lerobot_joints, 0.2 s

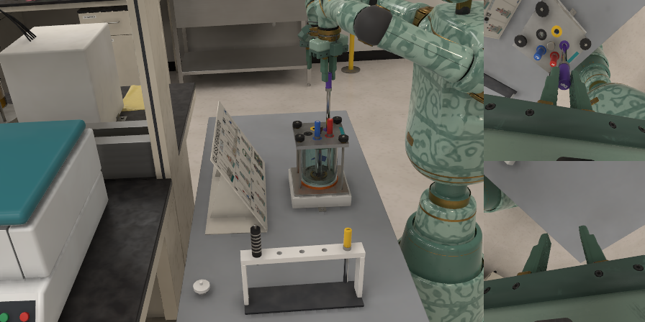R joints 106 75 -94 117 -123 117 -58, 389 -366 340, 0 0 -100, 88 -48 0, 44. L joints 121 -4 -100 82 149 -100 53, 388 -91 403, -1 1 -100, -87 -50 1, 17. Torso joints 399. Base. Camera 616 1402 982, 3 -87 -50, -100 0 -6
{"right_j1.pos": 106.2, "right_j2.pos": 74.8, "right_j3.pos": -94.1, "right_j4.pos": 116.6, "right_j5.pos": -123.3, "right_j6.pos": 116.9, "right_j7.pos": -58.4, "right_grip.pos": 40, "left_j1.pos": 120.8, "left_j2.pos": -4.3, "left_j3.pos": -99.7, "left_j4.pos": 82.0, "left_j5.pos": 149.5, "left_j6.pos": -100.5, "left_j7.pos": 53.0, "left_grip.pos": 15, "t1.pos": 399.5, "forward.pos": 0.0, "left.pos": 0.0, "turn_left.pos": 0.0}

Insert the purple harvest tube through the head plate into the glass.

{"right_j1.pos": 106.2, "right_j2.pos": 74.8, "right_j3.pos": -94.1, "right_j4.pos": 116.6, "right_j5.pos": -123.3, "right_j6.pos": 116.9, "right_j7.pos": -58.4, "right_grip.pos": 40, "left_j1.pos": 119.4, "left_j2.pos": -4.5, "left_j3.pos": -100.4, "left_j4.pos": 83.0, "left_j5.pos": 147.7, "left_j6.pos": -99.1, "left_j7.pos": 53.2, "left_grip.pos": 0, "t1.pos": 399.4, "forward.pos": 0.0, "left.pos": 0.1, "turn_left.pos": 0.0}
